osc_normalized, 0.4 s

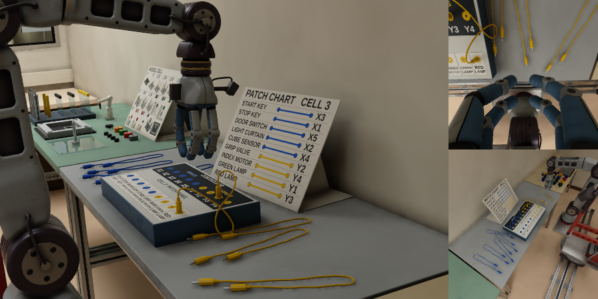R 642 -3 235, -8 -1 -100, 0 -100 1, 18, tips 18 -17 147, 18 17 146, -18 17 146, -18 -16 147. Base. Camera 203 -1064 510, 42 88 -23, 90 -44 -6

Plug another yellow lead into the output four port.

[0.000, 0.000, 0.000, 0.000, 0.000, 0.000, 0.71, 0.000, 0.000, 0.000, 0.000, 0.000, 0.000, 0.000, 0.000, 0.000, 0.000, 0.000, 0.000, 0.000, -0.370, 0.000]
